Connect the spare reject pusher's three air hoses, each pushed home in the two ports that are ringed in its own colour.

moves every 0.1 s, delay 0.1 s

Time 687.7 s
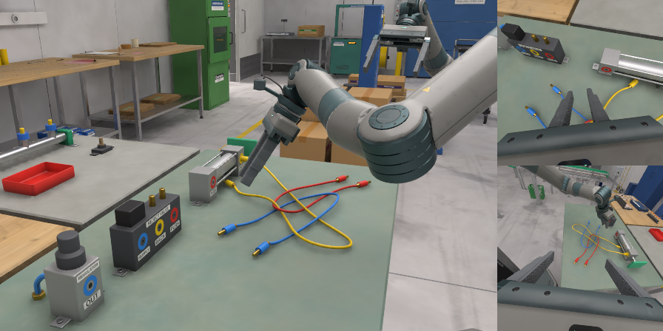C520 R599545561458560432414497550128e682562635 L497596482448585493488501599035e556550406

L500499480500474500500e484480510
L499500480500474500500e484478510
L499502479500474500500e485479510
L498504480500473500500e486482511
L498506481500474500500e488485512
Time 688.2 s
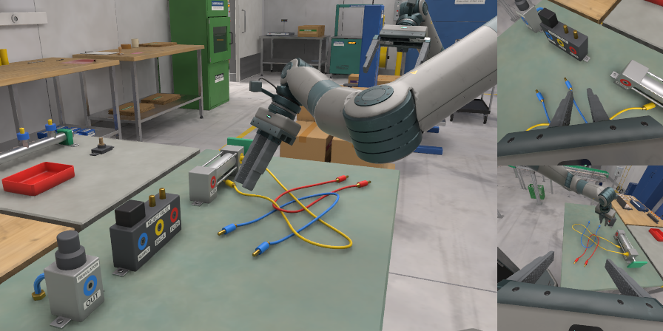C520 R599545561458560432414497550128e682562635 L496597474454585474451500587035e550541410

L498508483500476501500e489487512
L498508486500479501500e491489511
L499508490500484501500e492491510
L499506493500488500500e494493508
hold
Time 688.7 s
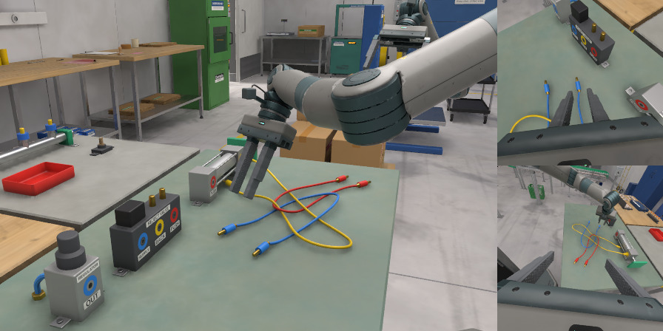C520 R599545561458560432414497550128e682562635 L495600468463585462428500570035e547537413

hold
hold
hold
hold
L499505497
L497512494
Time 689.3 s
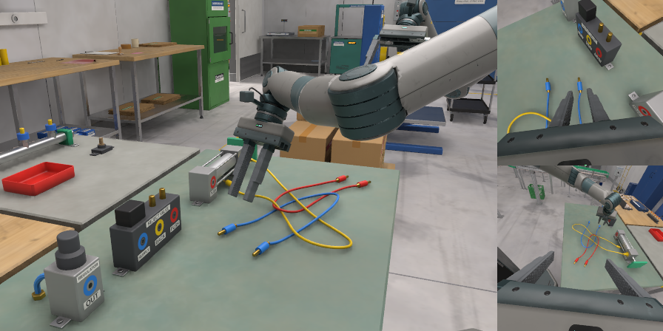C520 R599545561458560432414497550128e682562635 L494601467465585461425500567035e546536414

L494522490
L491528487
L489530486
L489529486501501500500
L491524488
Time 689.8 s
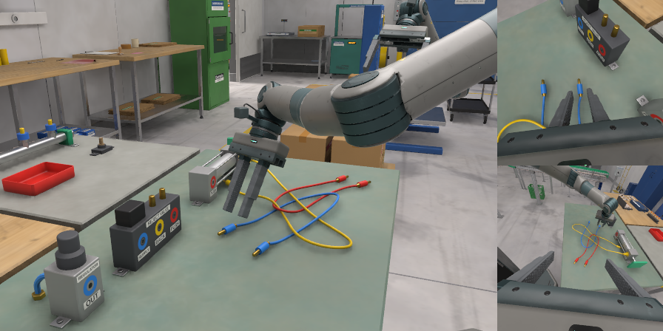C520 R599545561458560432414497550128e682562635 L491610464465585460425500567035e547539413

L494517491
L497510495
hold
L500501499
L500499500500500500466
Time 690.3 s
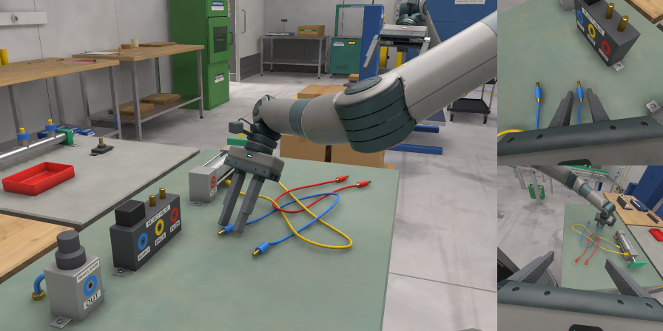C520 R599545561458560432414497550128e682562635 L489616461465585462426500567035e549541412

hold
hold
hold
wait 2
L500491496
L498483492500501501500
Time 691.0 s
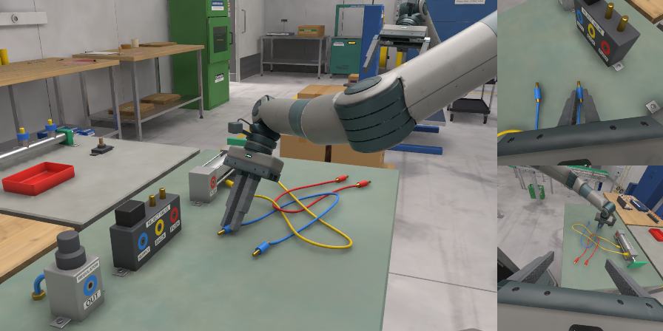C520 R599545561458560432414497550128e682562635 L489616461465586462426500567015e549541412

L494473485499505500500
L492468479498511500500
L489468475497517499500
L487471472496522499500
L486477471496524499500
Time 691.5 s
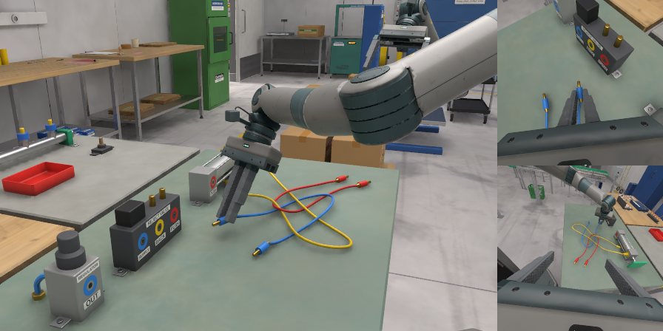C520 R599545561458560432414497550128e682562635 L486606454461585464434502575015e550533402

L486482471496526499500
L486487472496526499500
L487491472496526499500
L487494472496526499500
L487496472496526499500
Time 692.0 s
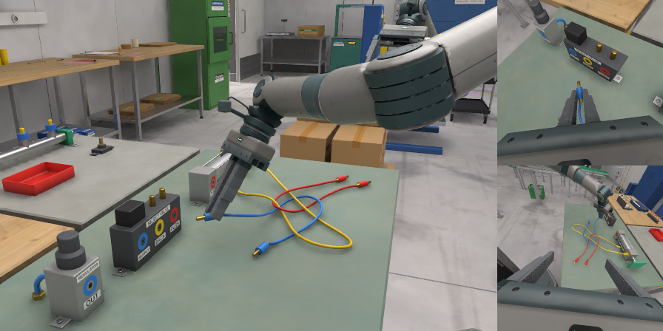C520 R599545561458560432414497550128e682562635 L480601445453584473460507591015e554526391

L487498473497527500500
L487498473497527500500
L486499472496526500500
L485500472496526499500
L483502472496526499500
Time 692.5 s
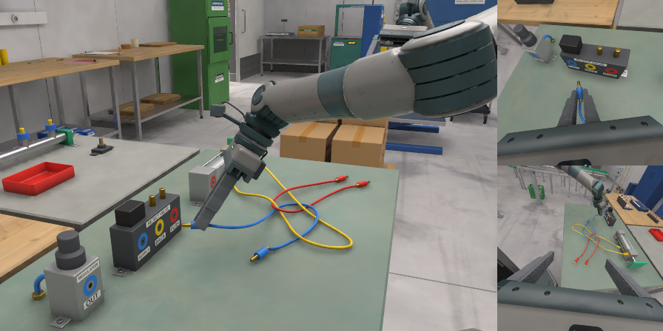C520 R599545561458560432414497550128e682562635 L474601433446583488497512599015e563518377

L481504473496526499500
L478506477497523500500
L477508482497520500500
L479508490498514500500
L482508496498509500500e491504510
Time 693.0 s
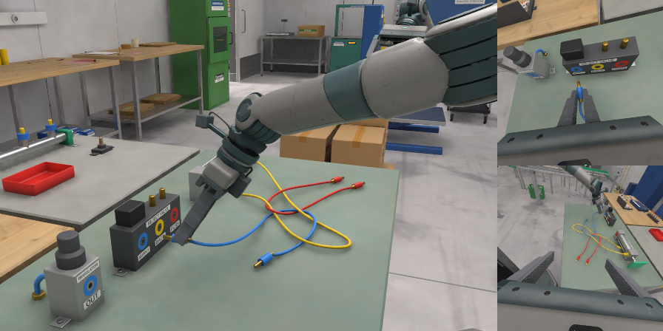C520 R599545561458560432414497550128e682562635 L467603424446584500525516595015e565515374

L488505500499505501500
hold
hold
hold
hold
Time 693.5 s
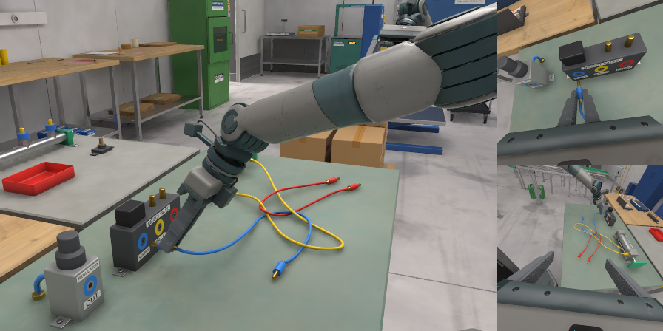C520 R599545561458560432414497550128e682562635 L462606423446584504533518593015e564516376

hold
L499499502500500499500
L496498504499501499500
L492498506
L488498507499501499500
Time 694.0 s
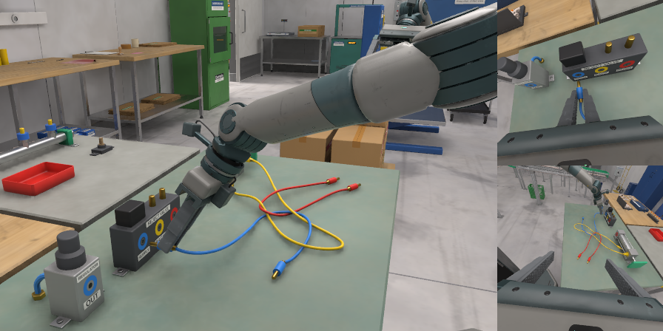C520 R599545561458560432414497550128e682562635 L461606424446584504534518593015e563516376

L486499507
L485498506500500500500
L484498506
L484498507
L483498507501500503500
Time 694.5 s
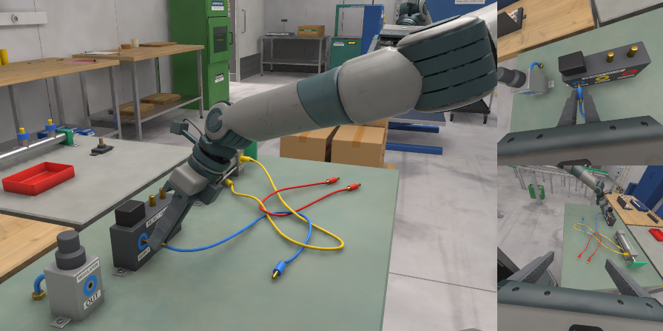C520 R599545561458560432414497550128e682562635 L456606426447585503534517592015e560518380

L481498507501501504500
L481497507501501505500
L479497507502501505500
L481497507
L484497506
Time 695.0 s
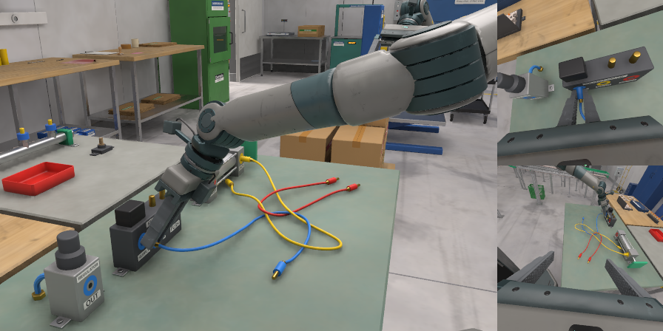C520 R600545561458560432414497550128e682563635 L453606427448585504535517592015e557520384

L490497503501500505500
L496498501501500503500
L501498499500500502500
L505498499
L505498499
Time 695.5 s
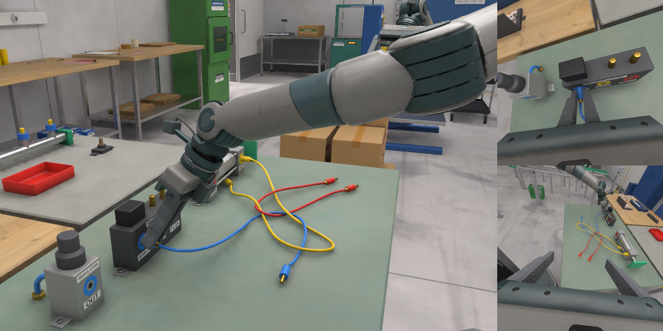C520 R599545561458560432414497550128e682563635 L453606427447585503534518592015e558520384

hold
hold
hold
hold
hold
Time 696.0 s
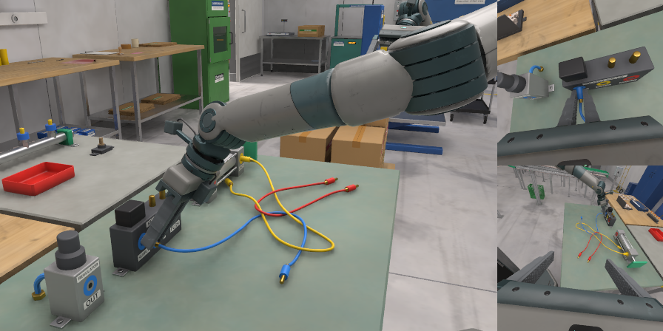C520 R599545561458560432414497550128e682562635 L453606427446584503534518592015e558520382

L504498500500500500520
L503498500
hold
L500498501
L500499501
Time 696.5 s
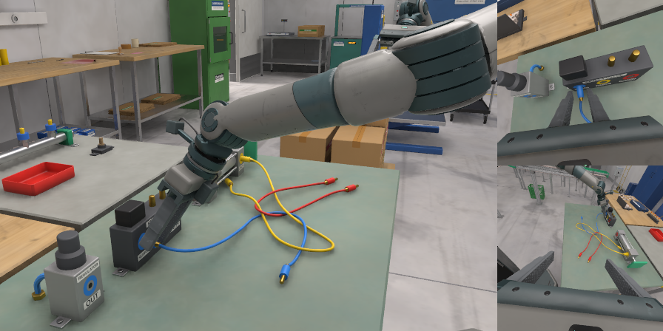C520 R599545561458560432414497550128e682562635 L454605427447584503534518592035e559519382

L502498501
L508491500
L515483499
L524474499501497500500
L531469500501494500500
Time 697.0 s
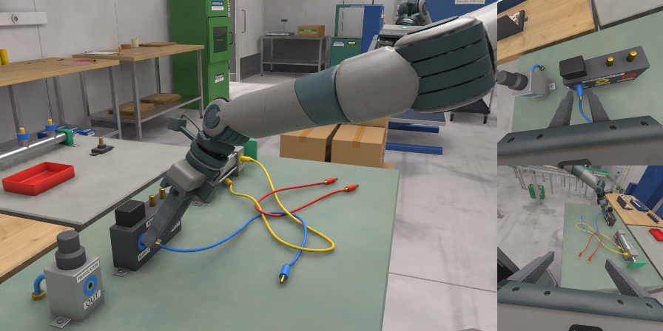C520 R599545561458560432414497550128e682562635 L457602427447584503534518592035e560517379

L536469500502487501500
L538473501502480501500
L538478502502476501500
L537483502503473501500
L536487502503473502500
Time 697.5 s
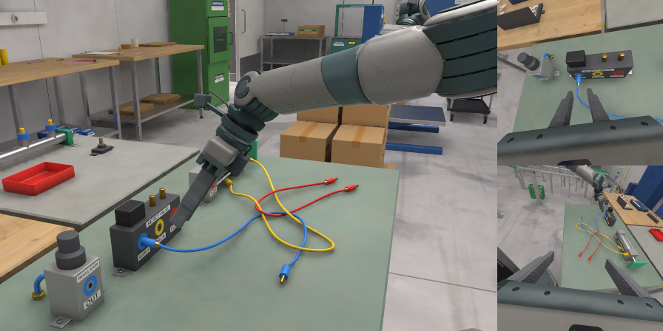C520 R599545561458560432414497550128e682562635 L469593427446584494514516598035e565513374

L535490502503472502500
L535493502502473502500
L534494503502472501500
L534496503502473501500e491504510
L533498503503472501500e490506512
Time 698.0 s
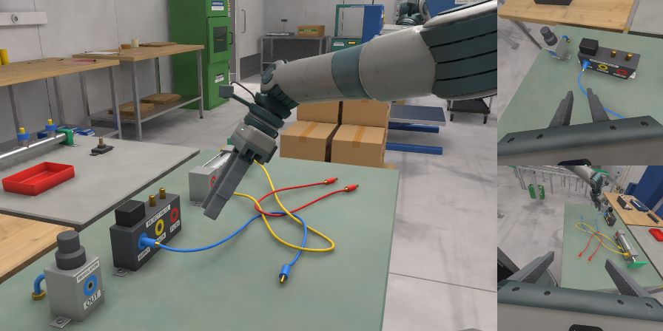C520 R599545561458560432414497550128e682562635 L482590428449583478478512597035e564514374

L533499503503472502500
L534500503503472502500
L535500504502473501500
L535500504502473501500
L535500504502473501500
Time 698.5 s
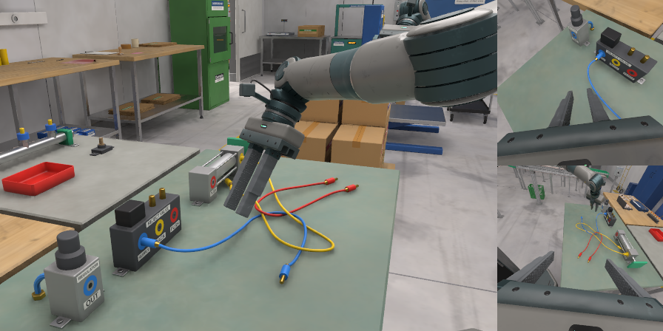C520 R599545561458560432414497550128e682562635 L495590429458583464445507583035e561516378

L535501504502472502500
L536502503502472502500
L537505503503472501500
L539509501503473501500
L537512498503473501500
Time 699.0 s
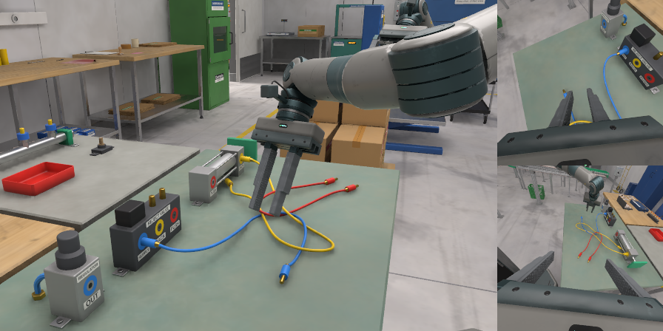C520 R599545561458560432414497550128e682562635 L508592430471584454418503558035e559521383

L532517495502476501500
L525520492501478501500
L516519492501483501500
L509516492501487501500
L504509494
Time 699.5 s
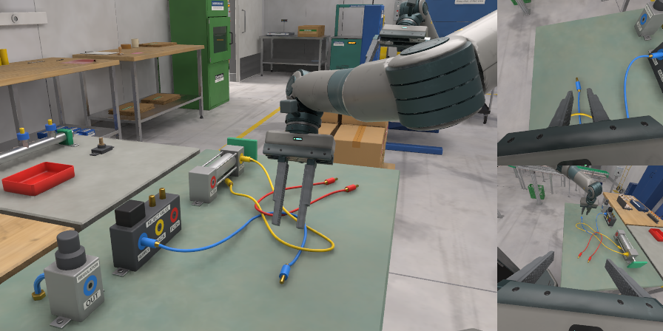C520 R599545561458560432414497550128e682562635 L518599428484585450405501531035e559525384

hold
L502501499
hold
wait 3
L500504497
L499511493
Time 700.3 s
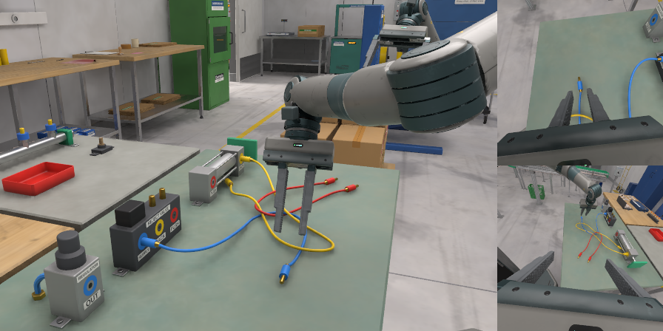C520 R599545561458560432414497550128e682562635 L518601427486585450404500527035e559526384

L498521487e502501498
L497528483
L496530482
L496529482
L497524486
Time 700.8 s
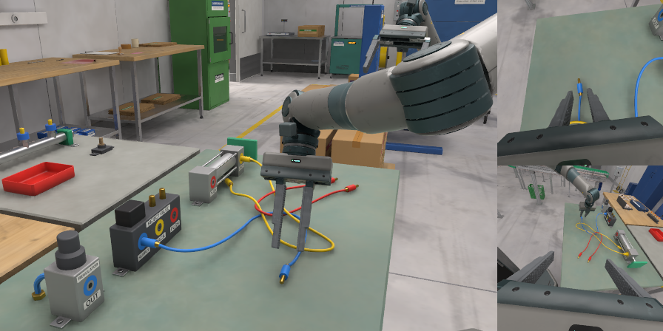C520 R599545561458560432414497550128e682562635 L517608423486585450404500527035e560526383

L498518489
hold
L501505497
hold
L501499500501500500466
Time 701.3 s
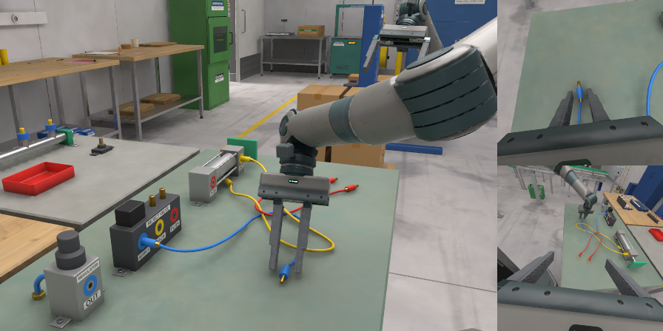C520 R599545561458560432414497550128e682562635 L516616418486585450404500527035e562527382

hold
hold
L501499500500500500500
hold
hold
hold
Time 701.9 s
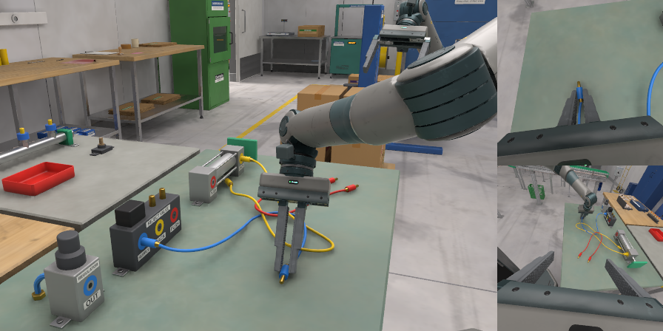C520 R599545561458560432414497550128e682562635 L516616418487586450404500527015e562527381

L498491498
L494482495500501500500
L488472490498505500500
L483466486496510499500
L478465482494516497500
L474467480493520497500
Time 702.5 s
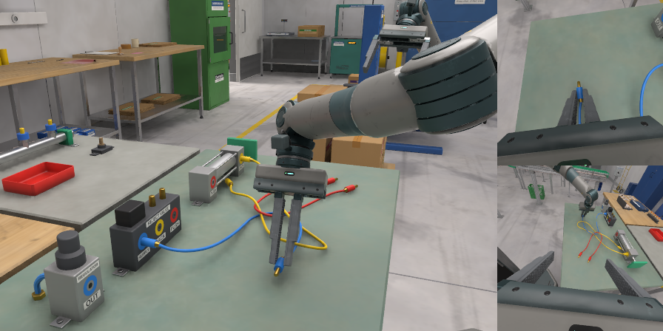C520 R599545561458560432414497550128e682562635 L512608415484585449405502532015e562523379

L472472479492523496500
L471477478491524497500
L471483478491524496500
L470487478491524496500
L470491479491524496500
